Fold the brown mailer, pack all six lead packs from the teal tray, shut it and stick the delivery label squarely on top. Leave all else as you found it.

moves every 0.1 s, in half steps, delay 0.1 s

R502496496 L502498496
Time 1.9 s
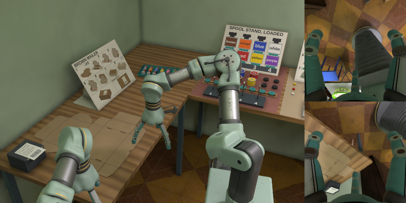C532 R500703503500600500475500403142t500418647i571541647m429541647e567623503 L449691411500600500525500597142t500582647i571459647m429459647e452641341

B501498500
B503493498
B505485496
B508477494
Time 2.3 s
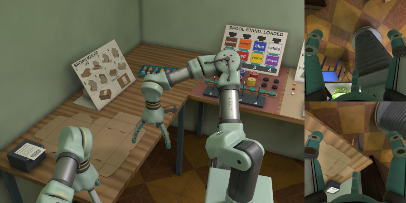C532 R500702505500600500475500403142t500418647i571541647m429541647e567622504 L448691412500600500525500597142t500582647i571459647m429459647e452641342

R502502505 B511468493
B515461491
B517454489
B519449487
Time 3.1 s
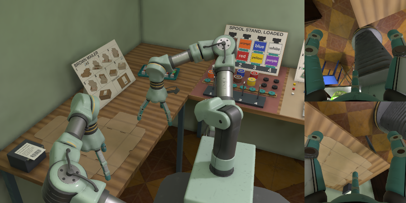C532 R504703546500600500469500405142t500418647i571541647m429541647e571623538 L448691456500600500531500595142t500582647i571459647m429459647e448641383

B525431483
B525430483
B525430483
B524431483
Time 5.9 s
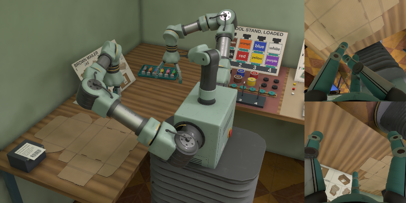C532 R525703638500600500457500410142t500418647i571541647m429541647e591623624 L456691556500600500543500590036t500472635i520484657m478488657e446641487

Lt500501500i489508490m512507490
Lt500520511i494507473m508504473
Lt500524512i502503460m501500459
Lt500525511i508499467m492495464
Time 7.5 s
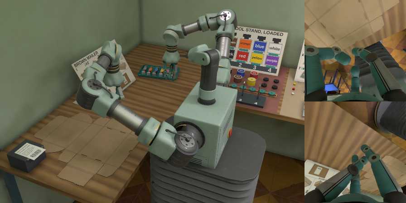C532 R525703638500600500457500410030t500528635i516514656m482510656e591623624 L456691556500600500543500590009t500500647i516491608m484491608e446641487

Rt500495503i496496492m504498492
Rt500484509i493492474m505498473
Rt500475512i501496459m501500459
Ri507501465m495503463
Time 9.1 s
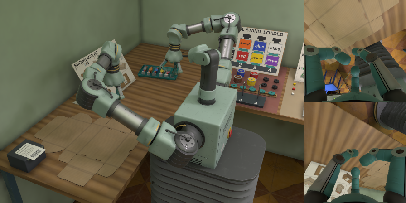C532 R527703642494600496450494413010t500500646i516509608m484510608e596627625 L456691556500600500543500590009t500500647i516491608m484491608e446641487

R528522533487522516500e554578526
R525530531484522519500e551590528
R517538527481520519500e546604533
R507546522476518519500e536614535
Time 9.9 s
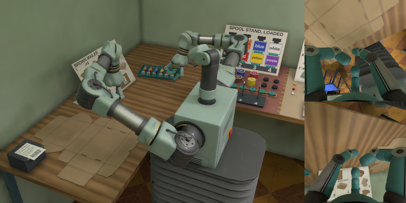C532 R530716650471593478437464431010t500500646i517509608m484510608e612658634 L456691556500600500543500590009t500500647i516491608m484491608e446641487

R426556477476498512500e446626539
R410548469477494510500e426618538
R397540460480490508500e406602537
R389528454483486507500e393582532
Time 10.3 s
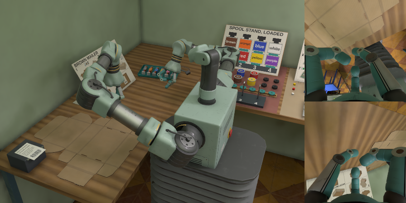C532 R517726647466587464441450436010t500500646i517509608m484510608e605678641 L456691556500600500543500590009t500500647i516491608m484491608e446641487

R384514446488482505500e382564527
R383502444492480503500e376548521
R385490440497480501500e375530516
R391482441500480500500e373514511
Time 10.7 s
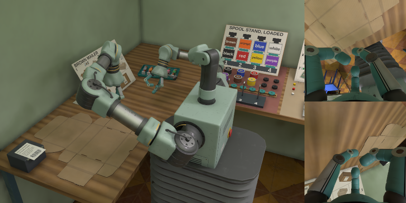C532 R498729638468583454449444435010t500500646i517509608m484510608e587690646 L456691556500600500543500590009t500500647i516491608m484491608e446641487

R400474441503480499500e380498505
R410470444505482498500e387490500
R421468448508484497500e396484496
R432468453510486498500e409480493
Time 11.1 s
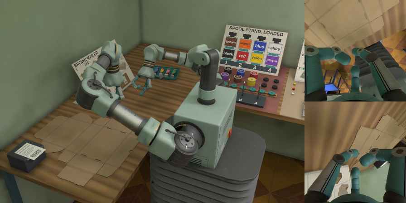C532 R481726629474584452456446428010t500500646i517509608m484510608e567691647 L456691556500600500543500590009t500500647i516491608m484491608e446641487

R444468460510488498500e423478492
R455472465509490500500e437476492
R466476474507492499500
R478482482
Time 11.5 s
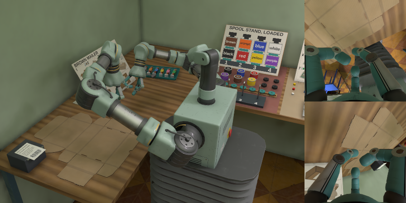C532 R472721623478587455461450423010t500500646i517509608m484510608e554688646 L456691556500600500543500590009t500500647i516491608m484491608e446640487

R488488489503496499500
hold
hold
hold
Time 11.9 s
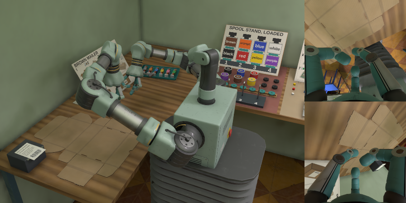C532 R469720621480587456462451421010t500500646i517509608m484510608e550686645 L456691556500600500543500590009t500500647i516491608m484491608e446640487

hold
hold
R503496495
R504494493
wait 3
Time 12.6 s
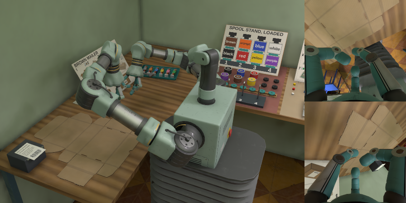C532 R470719621480587456463451421010t500500646i517509608m484510608e550685645 L456691556500600500543500590009t500500647i516491608m484491608e446640487

hold
R501502498 L484506478501474494500
R501508498 L465516455501446485500
R499516497 L441528427501410476500
R499522497 L428536409501390471500
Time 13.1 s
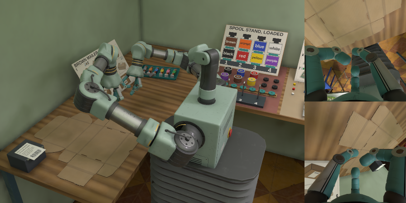C532 R470720621479587456463451421010t500500646i517509608m484510608e550686645 L453692553505600500527498596009t500500647i516491608m484491608e444642484

R500526496 L422540399502378470500
R502528496502502501500 L422540394501374467500
R504532497 L423540392501374467500
R503534499 L425542393501374467500
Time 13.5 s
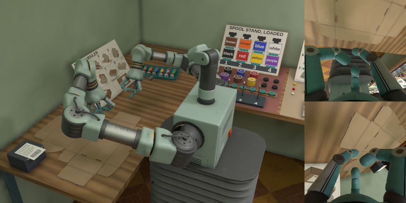C532 R469725621479587456462452421010t500500646i517509608m484510608e551688645 L441699537519598510460498592009t500500647i516491608m484490608e436654465

R503538499 L426542392500374466500
R501538498 L426544392496374464500
R501538498 L426542392491374461500
R501534498 L427542392485376459500
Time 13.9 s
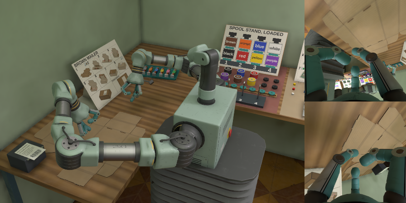C532 R470732621479588456462452421010t500500646i517509608m484510608e552691645 L428706520525593527410512542009t500500647i516491608m484490608e434667442

R501530498 L428542395482378457500
R501526498 L430542396481378454500
R501524498 L434544398481380454500
R503520499 L439542405484388458500
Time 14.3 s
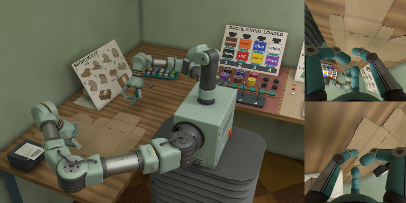C532 R469737621479588457462452421010t500500646i517509608m484510608e552694645 L416713503526590536411537473009t500500647i516491608m484490608e438675426

R503512499 L458530433488420471500
L478516464492456485500
hold
hold
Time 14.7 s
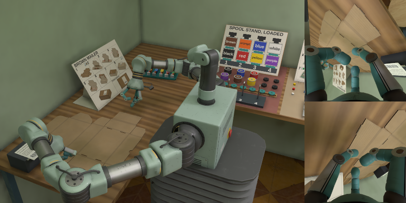C532 R469739621479588457462452421010t500500646i517509608m484510608e552695645 L409718493524588541438546437009t500500647i516491608m484490608e442680417

hold
hold
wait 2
L505494498
hold
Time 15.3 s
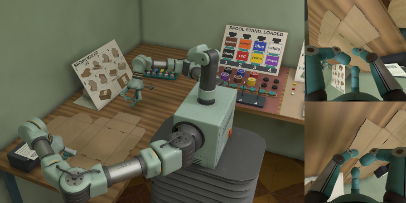C532 R469739621479588457462452421010t500500646i517509608m484510608e552695645 L409718493524588541438546436009t500500647i516491608m484490608e442680417

hold
hold
hold
R502502501 L492524485497470489500
R502506501 L485554472492446480500
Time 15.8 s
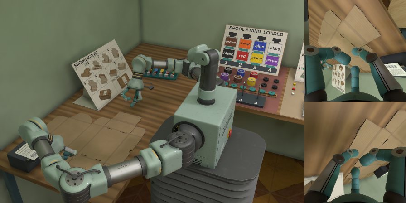C532 R470739621479588457462452421010t500500646i517509608m484510608e552695645 L409718493524588541439546436009t500500647i516491608m484490608e442680417

R503506499 L484588469492446480500
L490602479496468487500
L498596490500488496500
L502578496
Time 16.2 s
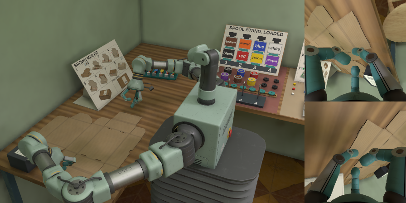C532 R470740621479588457462452421010t500500646i517509608m484510608e552696645 L407732489522587543462548421009t500500647i516491608m484490608e444686413

L503546499
L503522499499500502500
hold
hold
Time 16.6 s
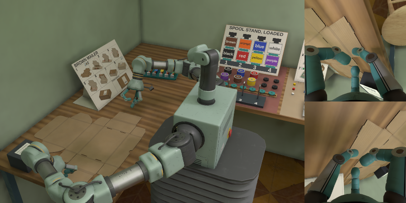C532 R470741621479588457462452421010t500500646i517509608m484510608e553696645 L407740488521587544463549421009t500500647i516491608m484490608e445691413

hold
hold
R501512498 L503510499
R501528498 L504526500
R499544497 L504544500
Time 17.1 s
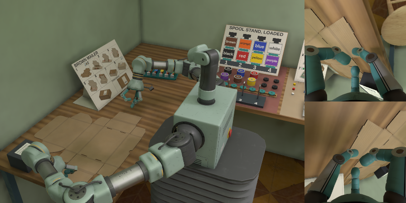C532 R470741621479588457462452421010t500500646i517509608m484510608e553696645 L407741488521588544462548421009t500500647i516491608m484490608e445691413

R499550497 L504550500
R500544496 L504544500
R502534496 L505532498
R502518496 L504518500
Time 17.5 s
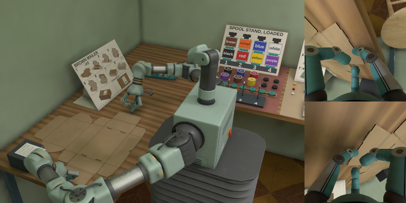C532 R469749621479588456462452421010t500500646i517509608m484510608e552699644 L407749488521588544462548421009t500500647i516491608m484490608e445694413

hold
L503500499
Rt500498501
Lt500502501
hold
R500500496t500497502 L504498502
R497498492 L503496506t500503502
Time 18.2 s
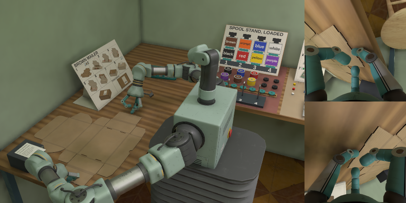C532 R469751620479588457462452421010t500502645i517509608m484510608e552701644 L407751488521588544462548421010t500498646i516491608m484490608e445695413

R497496489500498500500 L506496510
R494496486t500496502 L509496514t500503502
R495496484t500496502 L509496514t500503501
R495498484 L509496514
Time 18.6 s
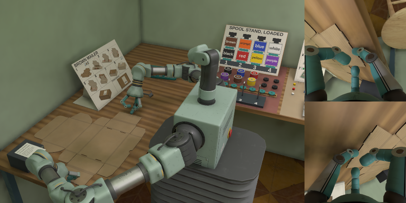C532 R469751619479588456462452421010t500501646i517509608m484510608e552701643 L408750490521588544462548421009t500500647i516491608m484490608e445695413

R498496487 L507494513
R497492489t500499501 L506492510
R499492493 L509492509t500499500
R506494497t500502500 L512494511
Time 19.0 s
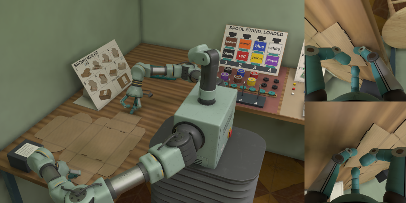C532 R468750618479588457462452421012t500497648i517509608m484510608e551700643 L409750491520588543462548421012t500504648i516491608m484490608e445695414

R512496504t500504499 L518496514t500496499
R520498510t500505498 L526498520t500495498
R523498512 L527498521t500493497
R521498511 L526498520t500492496
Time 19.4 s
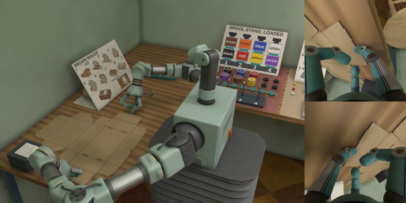C532 R469749619479588457462452421012t500496649i517509608m484510608e552700644 L410749492520588543462548421013t500506649i516491608m484490608e445695414

R515498506t500506497 L519498516t500491496
R509496500 L512496511t500490495
R503488495t500507496 L509488509t500490495
R501478489t500508496 L509478509t500490494
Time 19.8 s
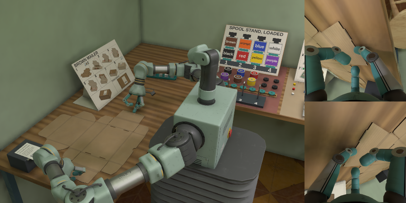C532 R472749621479588457462452421012t500496649i517509608m484510608e555699644 L413749494520588543462548420012t500504649i516491608m484490608e445696414

R497466485500500500500t500509495 L510466512500500500500t500489494
R495458479503500499500t500510494 L512458515497500501500t500489493
R490454472512498495500t500511494 L517456524488500505500t500488493
R487456464521498490500t500513493 L519456532479502510500
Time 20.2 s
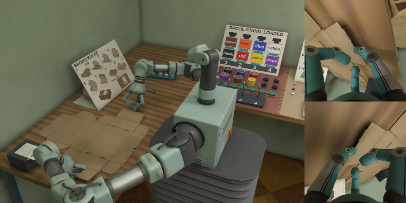C532 R472745621479588458462453420013t500495649i517509608m484510608e555697645 L413745495520588542463547420011t500503648i516491608m484490608e445694414

R480456456532498485500t500513492 L524458541468502515500t500489494
R478460448540500480500t500514492 L526462550459502517500
R475466440543500477500t500514492 L530468556456500520500
R472476436543500477500t500513493 L531478557453500521500
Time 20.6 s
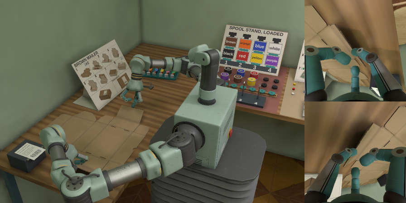C532 R470737617486595473459470414011t500498647i517509608m484510608e547691644 L415737499513595528459531414012t500496644i516491608m484490608e440687421

R474486441540498480500t500508495 L526484550459500519500t500497498
R481490454532500485500t500503498 L522488541468500515500t500502502
R491492475t500498502 L514492521t500504503
R503496499505500498500t500497503 L504498500494500503500t500506504
